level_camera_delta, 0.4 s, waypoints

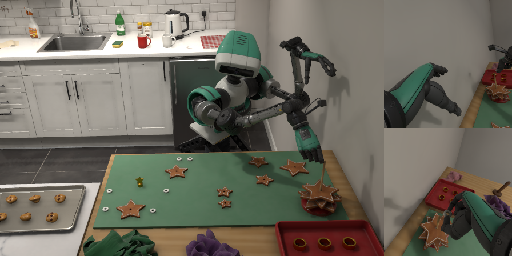R 442 863 1285, 42 91 -1, -1 0 -100, 7, tips 18 31 106, 18 63 107, 6 44 67, -10 41 60, -21 40 54. L 516 702 1674, 9 77 -63, -64 53 56, 96, tips 15 12 123, 21 -106 124, 4 -106 125, -12 -107 122, -28 -104 102. Base. Camera 1093, -1 49 87, 100 3 0

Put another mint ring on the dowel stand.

R520503508500500500497t500502499i500498499m500500500r500500500l500500500 L500500500t500500500 B500500500
